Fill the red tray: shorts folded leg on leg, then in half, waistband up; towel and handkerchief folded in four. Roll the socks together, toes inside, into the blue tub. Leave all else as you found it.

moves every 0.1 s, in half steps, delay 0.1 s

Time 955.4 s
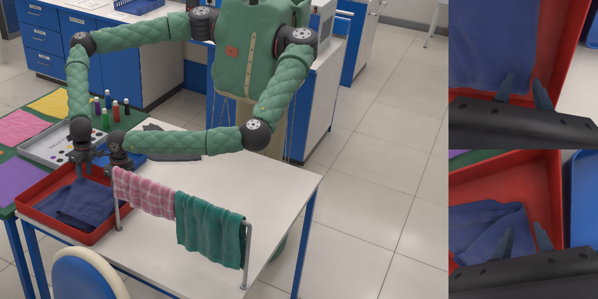C534 R373799639496600493548508587039e355708764 L412799617496600492561509579037e541725614

R504472502 L504472502
R504472502e502492486 L504472502e487490502
R503472500 L504470502e487488502
R504470499500500500504 L503470500500500500503e488492504
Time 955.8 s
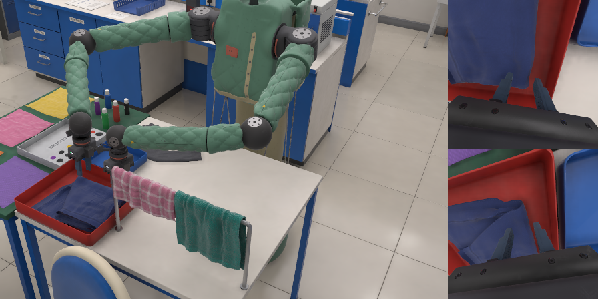C534 R373793639496600493548508587039e355705764 L413793617496600492561509578043e541721613

R506470501 L504470499e488494504
R504470502500500500505 L504470502e490494503
R504472502 L504472502
R503474500 L504476502
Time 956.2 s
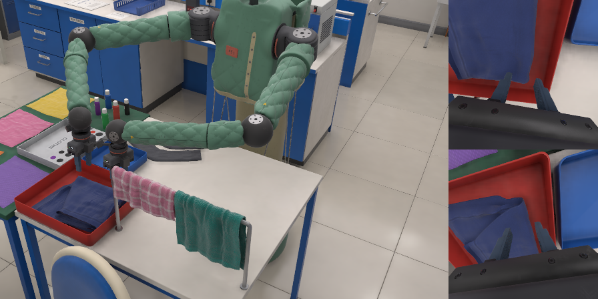C534 R374788639496600493548508587044e354703765 L413788618496600492561509578043e541719612

R502478499 L504480499
R503486500 L504486499
R504492502
hold
